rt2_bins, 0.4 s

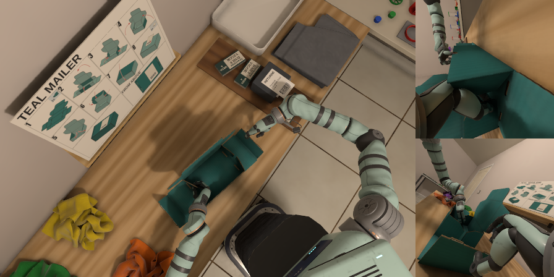R 499 -191 89, 0 62 -79, 34 74 58, 29, tips 13 11 91, 13 68 92, 5 37 62. L 506 88 23, 70 2 -72, -3 100 -1, 0, tips 12 -32 103, 17 -43 105, 2 -40 104. Base. Camera 429 102 1197, 16 -15 -98, -66 -75 0

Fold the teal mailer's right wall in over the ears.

0 126 116 127 90 122 152 164 128 128 128 128 128 128 128 128 128 127 132 127 128 128 128 255 128 128 128 128 128 128 128 128 128 128 128 128
